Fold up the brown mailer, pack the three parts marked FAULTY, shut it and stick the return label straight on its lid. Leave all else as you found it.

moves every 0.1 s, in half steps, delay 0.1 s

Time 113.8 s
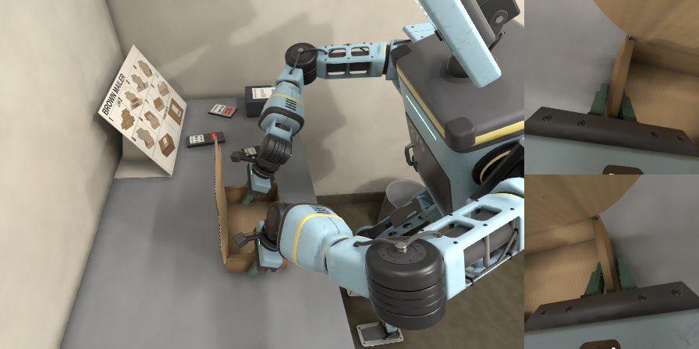C546 R488696411459591495488500599038e530622486 L493696356461592495489500599033e551605302

R500416500 L497422500e515452489
R503406505 L500416500
R510416532501504498500 L507416488501502498500
R519438561500506497500 L518424473501500496500
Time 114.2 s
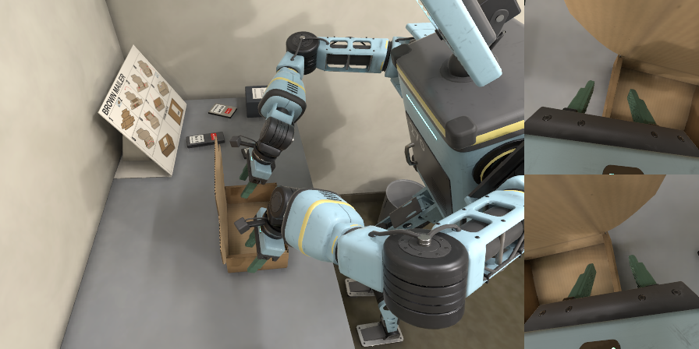C546 R488678413458591495488500599060e531611491 L493679356458591496489500599060e555595298

R528468581498508496500e524476577 L530446455501500490500
R532494595500510494500e530488583 L542468438500500487500
R527506601501512496500e536498585 L548480428502500486500e559488442
R519506602501512496500e543500583 L550482425502500486500e565494445
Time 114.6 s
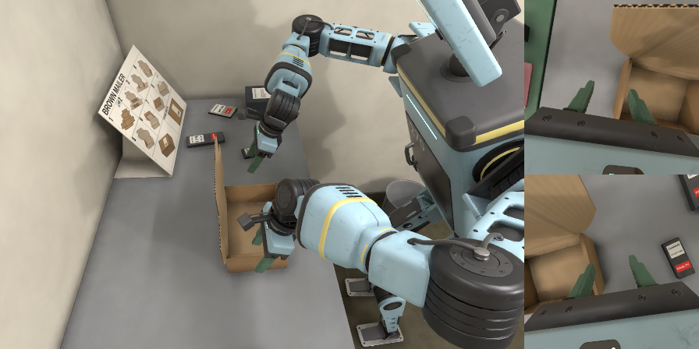C546 R495672432460592497495501600060e538608509 L500668344465594496489500599060e566591287

R499504601500512494500e543500576 L549482426502500486500e563502446
R480506601500512494540e542502564 L547486432500500487500e563504453
R467504598500510494500e539502553 L528492458501500493500
R459502596500510494500e537502547
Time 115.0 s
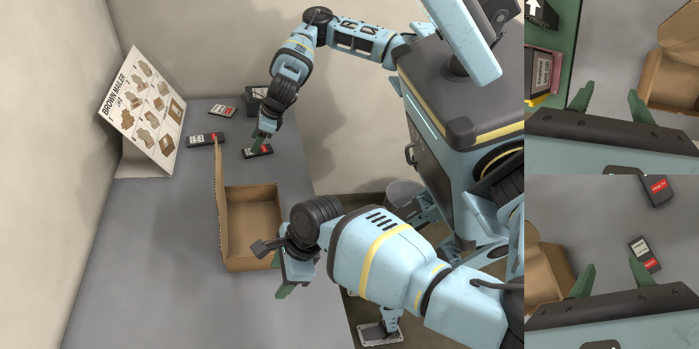C546 R493673454463593500504501600073e547608524 L511664329473596497489500599060e579591277

R456502596501510496500e532502537 L498500499
R457504595500512497500e528504532
R457504595500512497500e523504525
R459502596501510496500e519500518
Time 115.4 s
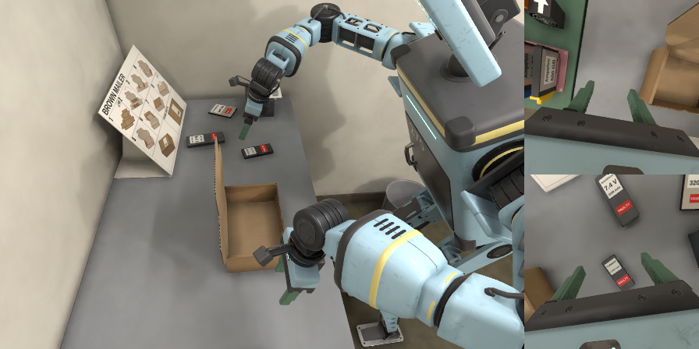C546 R483674475466594503512501599100e554609531 L511664328474596497490500599060e579591277

R457502595501510496500
R457502595500512497500
R458502593498512496500
R457500595500510497500
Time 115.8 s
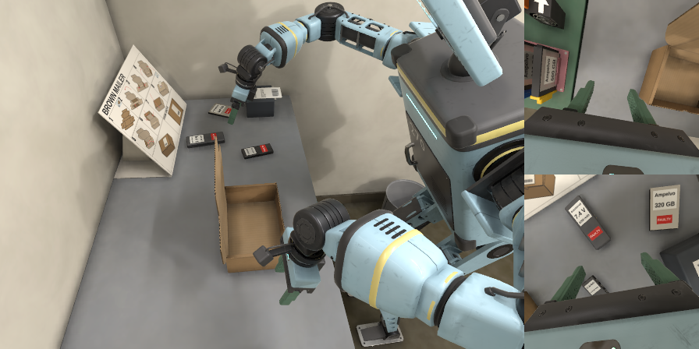C546 R474674496470595505520501598100e556610533 L511664328474596497490500599060e579591277

R457500595500510497500
R457502595501510496500
R458502593501510496500
R459506589500510497500
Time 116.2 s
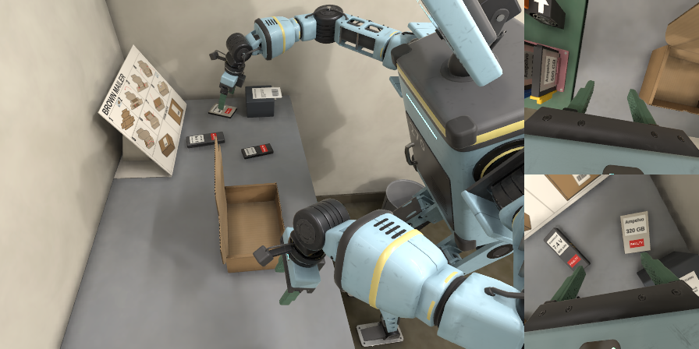C546 R464674517473596507527500596100e553612530 L511664328474596497490500599060e579591277

R469528571501508498500
R479548547501506498500
R485540527
R493522512502502501500
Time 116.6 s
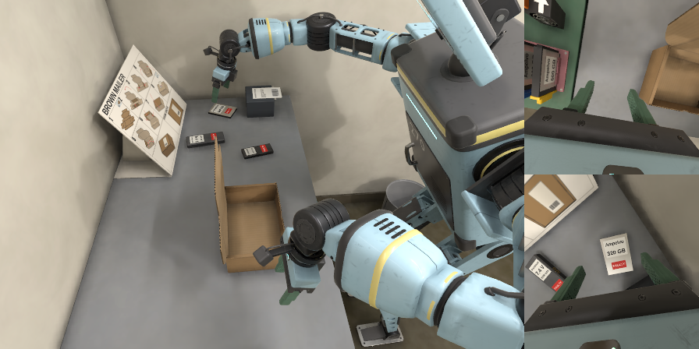C546 R458681531476597508533500595100e547617524 L511664328474596497490500599060e579591277

R498508506
R500504503
hold
hold
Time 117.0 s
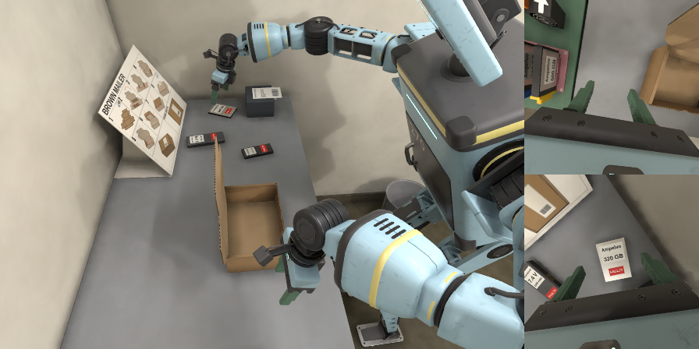C546 R457683532475596509533500594100e547617523 L511664328474596497490500599060e579591277

hold
hold
R500498500
hold
hold
